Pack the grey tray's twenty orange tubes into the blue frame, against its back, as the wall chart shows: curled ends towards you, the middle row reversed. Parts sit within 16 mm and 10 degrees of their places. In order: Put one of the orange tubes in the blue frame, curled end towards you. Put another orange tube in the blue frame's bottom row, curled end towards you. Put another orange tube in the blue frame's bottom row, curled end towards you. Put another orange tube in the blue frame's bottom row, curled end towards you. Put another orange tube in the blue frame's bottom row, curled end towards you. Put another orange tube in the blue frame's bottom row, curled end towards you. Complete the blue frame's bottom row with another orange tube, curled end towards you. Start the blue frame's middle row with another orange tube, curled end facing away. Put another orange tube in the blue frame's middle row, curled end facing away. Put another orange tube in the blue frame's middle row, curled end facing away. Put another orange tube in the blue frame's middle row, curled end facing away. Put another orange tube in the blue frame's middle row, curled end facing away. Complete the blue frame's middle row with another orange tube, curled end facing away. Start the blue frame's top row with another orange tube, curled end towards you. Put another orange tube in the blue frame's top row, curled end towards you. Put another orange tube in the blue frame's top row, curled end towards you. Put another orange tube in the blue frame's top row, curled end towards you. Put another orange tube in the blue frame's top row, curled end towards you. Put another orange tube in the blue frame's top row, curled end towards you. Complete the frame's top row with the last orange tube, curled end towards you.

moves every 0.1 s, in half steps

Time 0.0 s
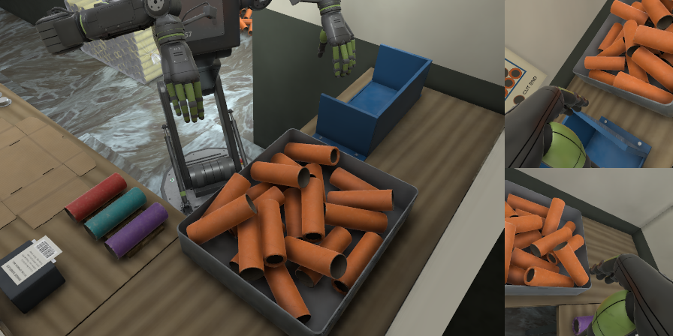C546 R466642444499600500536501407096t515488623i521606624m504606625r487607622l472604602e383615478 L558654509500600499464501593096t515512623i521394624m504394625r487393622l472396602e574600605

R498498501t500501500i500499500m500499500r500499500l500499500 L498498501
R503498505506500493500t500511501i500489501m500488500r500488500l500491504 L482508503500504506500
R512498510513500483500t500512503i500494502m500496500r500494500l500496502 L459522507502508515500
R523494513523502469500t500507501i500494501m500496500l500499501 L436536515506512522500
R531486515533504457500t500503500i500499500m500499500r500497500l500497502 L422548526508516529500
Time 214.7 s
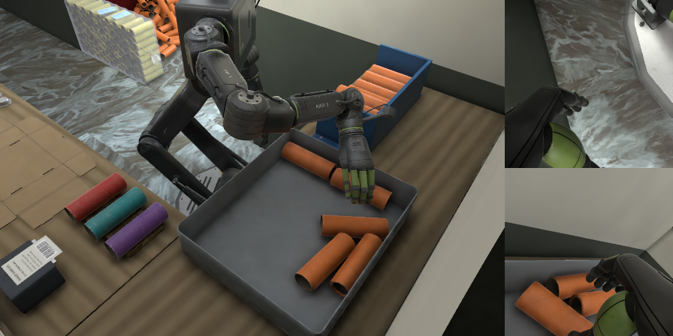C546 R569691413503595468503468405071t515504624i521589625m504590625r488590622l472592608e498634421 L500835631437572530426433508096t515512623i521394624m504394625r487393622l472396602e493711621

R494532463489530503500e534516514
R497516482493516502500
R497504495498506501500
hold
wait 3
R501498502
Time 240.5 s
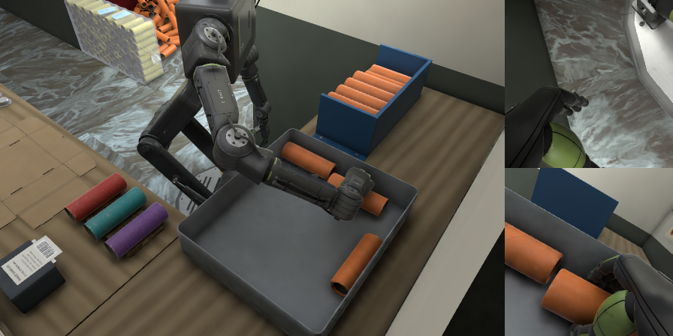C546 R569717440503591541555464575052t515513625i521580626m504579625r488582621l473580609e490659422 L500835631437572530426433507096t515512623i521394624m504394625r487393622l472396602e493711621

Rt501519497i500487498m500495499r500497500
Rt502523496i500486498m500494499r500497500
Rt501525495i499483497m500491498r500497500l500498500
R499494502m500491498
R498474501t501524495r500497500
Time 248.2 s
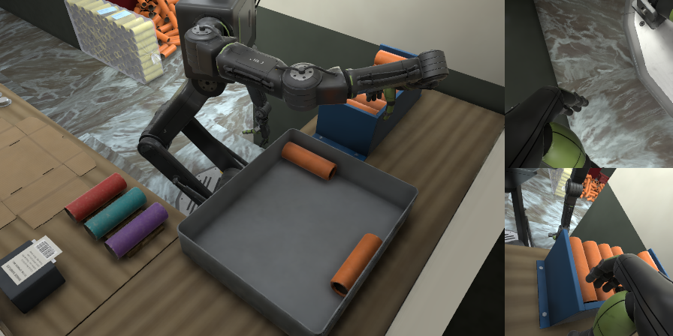C546 R588670472493600502470496595070t515504624i521589626m504589625r488590622l472591608e531632445 L500835631437572530426433508096t515512623i521394624m504394625r487393622l472396602e493711620

R451498386482468491500e465486461
R450500388482468489500e460486458
R450500388480468488500e454480458
R451502386480470488500e452476457
R451502386483470487500e443472459 Le500500500
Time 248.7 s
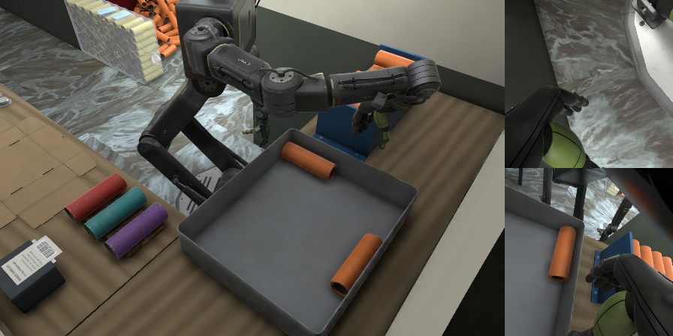C546 R576671440506599485444516582070t515504624i521589626m504589625r488590622l472591608e519628433 L500835631437572530426433507096t515512623i521394624m504394625r487393622l472396602e493711620

R451502386485470486500e440476460
R450502388485470486500
R454500396488472484500
R459502408489476487500
R468500429491482489500
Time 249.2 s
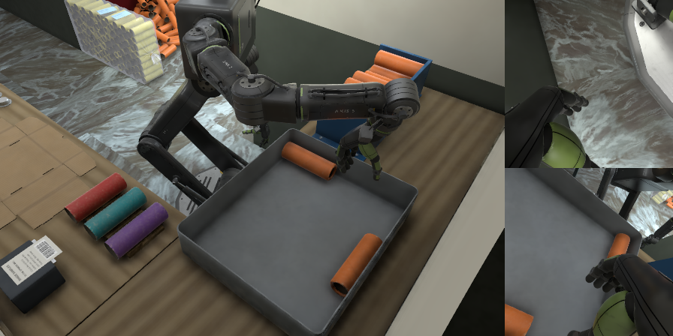C546 R565672412524595478429533562070t515504624i521589626m504589625r488590622l472591608e503626423 L500835631437572530426433507096t515512623i521394624m504394625r487393622l472396602e493711621

R479498455494488492500
R491498481497494497500
hold
hold
hold
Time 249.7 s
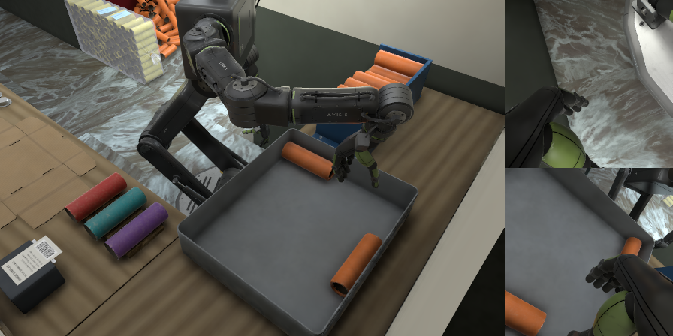C546 R563672407527593477427535559070t515504624i521589626m504589625r488590622l472591608e499626422 L500835631437572530426433507096t515512623i521394624m504394625r487393622l472396602e493711621

hold
hold
hold
R500496506
hold
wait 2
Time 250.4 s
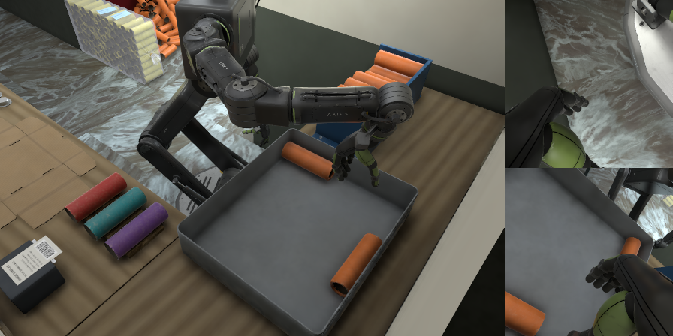C546 R563672408527594477427535559070t515504624i521589626m504589625r488590622l472591608e499626422 L500835631437572530426433507096t515512623i521394624m504394625r487393622l472396602e493711621

B501496500
B504485500
B508470500
B510460500
B510458500
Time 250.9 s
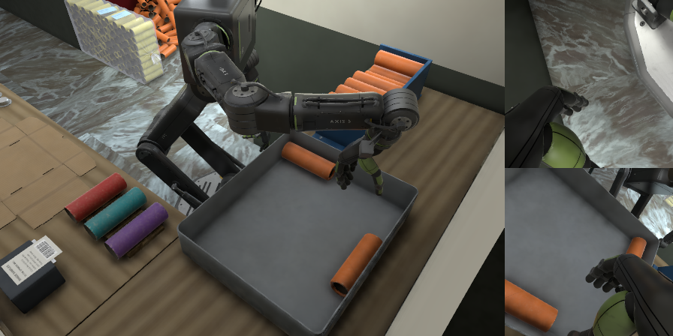C546 R563671397527593477427536559070t515504624i521589626m504589625r488590622l472591608e500626410 L501836620437572529426433508096t515512623i521394624m504394625r487393622l472396602e493711610

B509463500
R500494508 B506475501
hold
hold
hold
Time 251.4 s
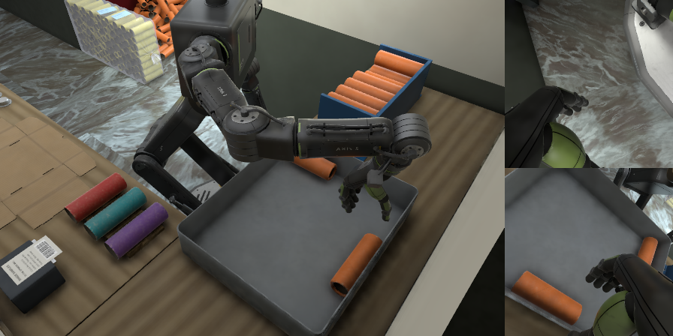C546 R564672385527594478427535559070t515504624i521589626m504589625r488590622l472591608e500626399 L500835608437572529426433507096t515512623i521394624m504394625r487393622l472396602e494711598

hold
hold
hold
hold
hold
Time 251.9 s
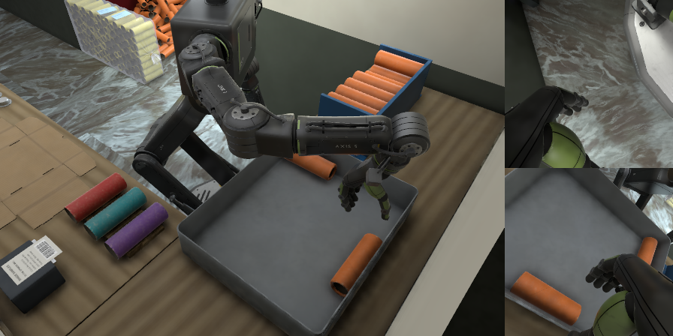C546 R564672385527594478427535559070t515504624i521589626m504589625r488590622l472591608e500626399 L500835608437572530426433507096t515512623i521394624m504394625r487393622l472396602e493711598

hold
R497518503
R492544498
R488570497
R487588496
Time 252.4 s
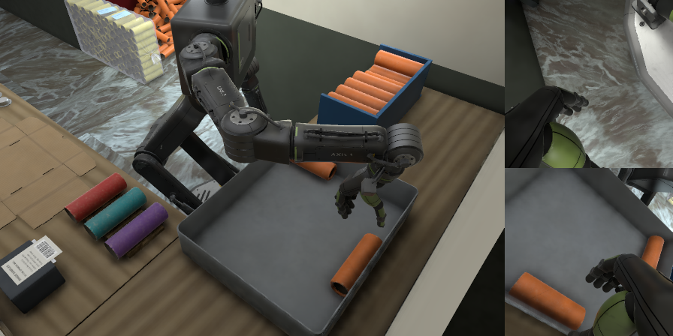C546 R562681385527594477427535559070t515504624i521589626m504589625r488590622l472591608e498630398 L500835608437572529426433507096t515512623i521394624m504394625r487393622l472396602e493711598

R487594496
R488594499
R492582500e496522499
R496568499
R502554499
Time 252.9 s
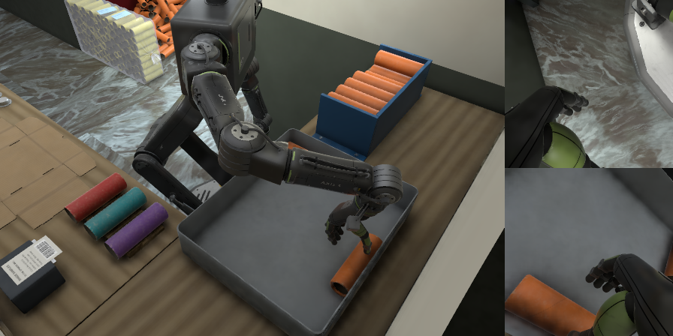C546 R560705384527594478427535559070t515504624i521589626m504589625r488590622l472591608e497638397 L500835608437572529426433507096t515512623i521394624m504394625r487393622l472396602e493711598

R505544497
R507532496
R507524496
R497512503498498499500
R487506511
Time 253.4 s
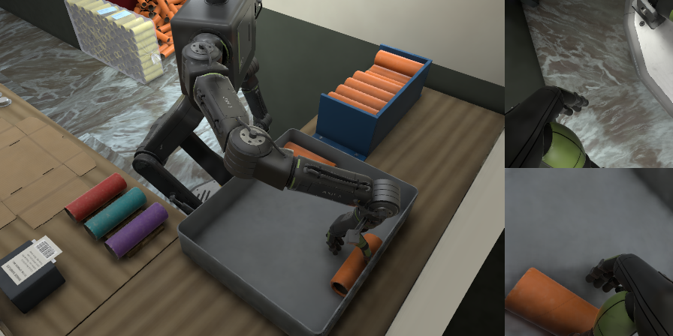C546 R561713383528593477427537558073t515501624i521589626m504589625r488590622l472591608e499641398 L500835608437572529426433507096t515512623i521394624m504394625r487393622l472396602e493711598

R479506515t500504501
R476504518t500506501
R479496515t500508501
R490488507t500510501
R505486495t500510501
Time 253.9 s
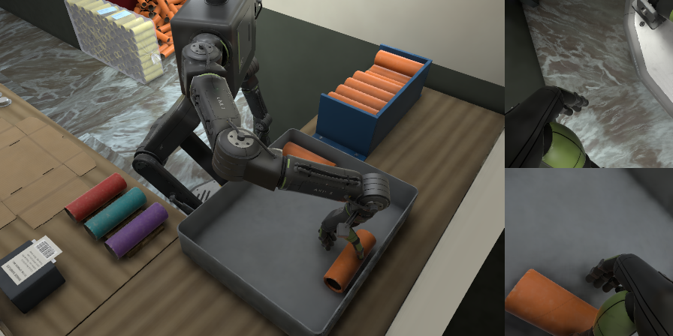C546 R557712386529593477427537558071t515503624i521589626m504589625r488590622l472591608e494640396 L500835608437572529426433507096t515512623i521394624m504394625r487393622l472396602e493711598

R521490485
R523502486t500501500
R515512490t500503500i500495500m500494500r500495500l500495501
R508522494t500509499i500488500m500488500r500489500l500488501
R502528499m500488500r500489500l500489500
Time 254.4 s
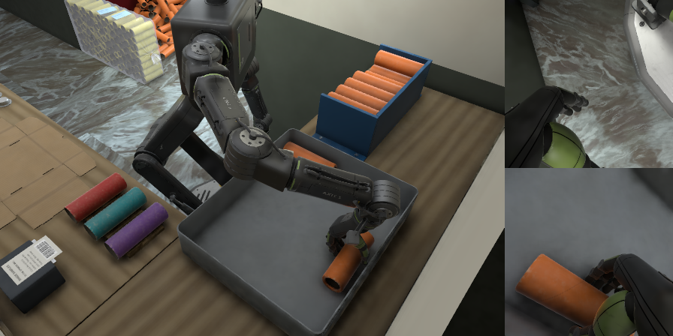C546 R561715382528593478427536558057t515511625i521584626m504584625r488585622l472585610e500642399 L501835608437572529426433507096t515512623i521394624m504394625r487393622l472396602e493711598

R501520502t500502500i500499500m500499500r500494500l500496499
Rt501512499i500497500m500500499r500497500l500499500
Rt501522497i499492499m500498499r500497499
Rt502525495i499490499m500495499r500496499
Rt501526494i499486498m500492499l500499500
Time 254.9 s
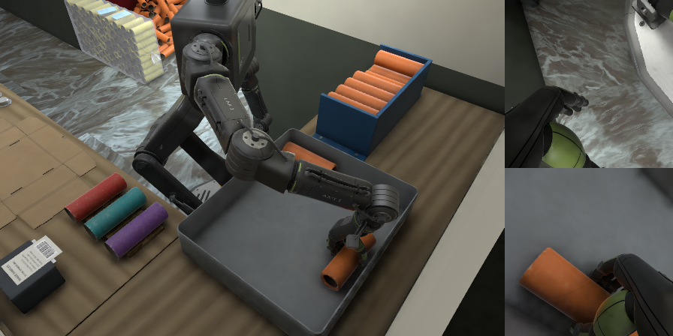C546 R562717383528593477427536558048t516516624i521579625m504579625r487579622l472580610e500643399 L500835608437572529426433507096t515512623i521394624m504394625r487393622l472396602e493711598

Ri500485498m500491499l500496500
R498498501t500523495i500486498m500492499
R498476501500502500500t500522496i500487498m500493499
R500452508t499519496i500490498m500495499l500500499e491474493
R509430536502508501500t499517497i500492499m501496499
